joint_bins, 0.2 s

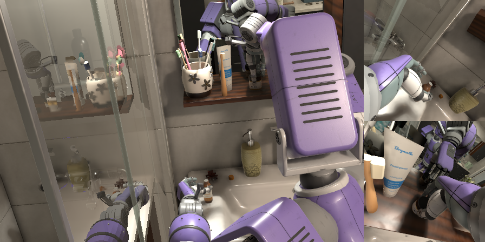R joints 145 45 -106 50 71 -89 55, 608 -480 413, 0 0 -100, 56 -83 0, 35, tips 15 22 124, 22 72 126, 4 72 125, -12 66 122. L joints 71 -2 -59 53 -150 8 -94, 642 -205 99, 13 -94 -31, -99 -13 -4, 54, tips 15 -12 124, 21 -81 126, 4 -82 126, -12 -82 122. Torso joints 451. Camera -292 635 938, 69 -58 -42, -68 -72 -12

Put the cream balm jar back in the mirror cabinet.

128 128 128 128 128 128 128 54 125 106 138 129 142 134 127 137 131 128 128 128 128 128 128 128 128 128 128 145 128 128 128 128 128 128 128 128 128 128 128 128 128
